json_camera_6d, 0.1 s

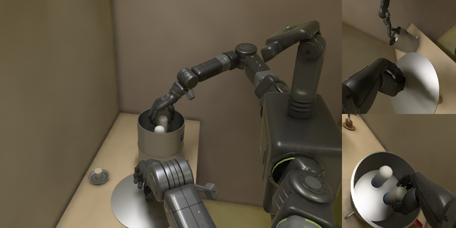R -37 37 1149, -5 84 54, -96 11 -25, 49, tips 12 15 123, 23 78 125, 4 80 125, -12 77 122, -27 79 109. L -56 206 691, -37 74 57, -2 60 -80, 18, tips 14 -32 124, 21 -64 125, 5 -66 125, -12 -60 122, -28 -63 110. Base. Camera 854, 4 -84 -54
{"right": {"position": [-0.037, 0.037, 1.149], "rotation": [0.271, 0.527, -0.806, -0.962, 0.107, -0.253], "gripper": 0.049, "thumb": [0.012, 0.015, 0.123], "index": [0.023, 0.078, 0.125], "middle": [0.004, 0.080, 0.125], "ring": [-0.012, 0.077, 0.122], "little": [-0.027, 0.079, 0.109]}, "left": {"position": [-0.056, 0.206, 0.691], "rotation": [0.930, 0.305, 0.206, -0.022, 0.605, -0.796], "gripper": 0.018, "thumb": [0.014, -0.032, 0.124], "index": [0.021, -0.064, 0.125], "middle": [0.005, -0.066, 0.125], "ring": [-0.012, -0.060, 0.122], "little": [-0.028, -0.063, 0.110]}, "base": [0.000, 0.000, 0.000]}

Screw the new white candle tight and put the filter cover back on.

{"right": {"position": [-0.036, 0.037, 1.150], "rotation": [0.480, 0.488, -0.729, -0.876, 0.223, -0.428], "gripper": 0.054, "thumb": [0.015, 0.012, 0.124], "index": [0.021, 0.079, 0.125], "middle": [0.005, 0.080, 0.125], "ring": [-0.012, 0.080, 0.122], "little": [-0.027, 0.082, 0.109]}, "left": {"position": [-0.056, 0.205, 0.691], "rotation": [0.930, 0.304, 0.206, -0.022, 0.606, -0.795], "gripper": 0.003, "thumb": [0.016, -0.043, 0.121], "index": [0.021, -0.054, 0.123], "middle": [0.005, -0.064, 0.124], "ring": [-0.012, -0.060, 0.122], "little": [-0.028, -0.063, 0.110]}, "base": [0.000, 0.000, 0.000]}
